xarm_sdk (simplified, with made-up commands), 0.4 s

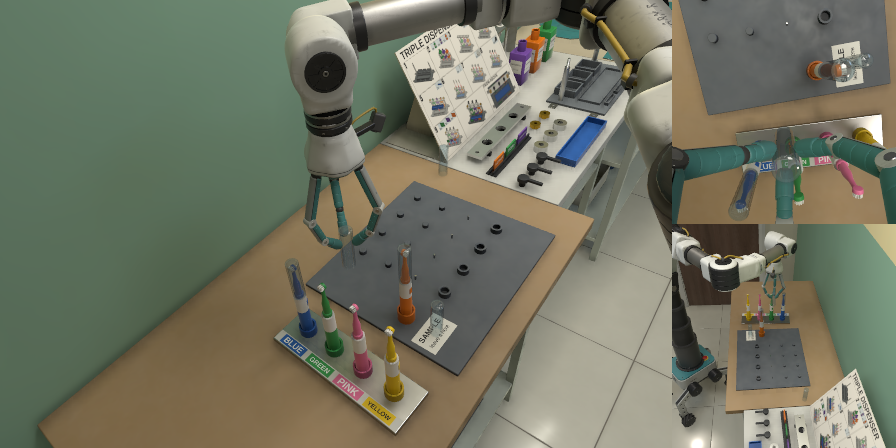R 331 -498 1081, 0 -1 -100, -17 98 -1, 16, tips 0 -13 198, 14 8 199, -12 8 199. Base. Camera 283 50 1610, 8 -74 -67, -99 0 -11
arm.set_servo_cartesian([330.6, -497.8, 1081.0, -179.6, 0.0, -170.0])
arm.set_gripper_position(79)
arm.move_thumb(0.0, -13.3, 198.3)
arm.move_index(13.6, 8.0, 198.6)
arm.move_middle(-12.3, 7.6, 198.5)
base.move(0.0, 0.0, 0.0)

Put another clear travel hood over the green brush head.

arm.set_servo_cartesian([372.5, -443.0, 1124.0, -179.6, 0.0, -169.5])
arm.set_gripper_position(6)
arm.move_thumb(0.0, 1.8, 193.3)
arm.move_index(-7.0, -3.3, 189.8)
arm.move_middle(7.7, -4.4, 189.5)
base.move(0.1, 0.1, 0.0)
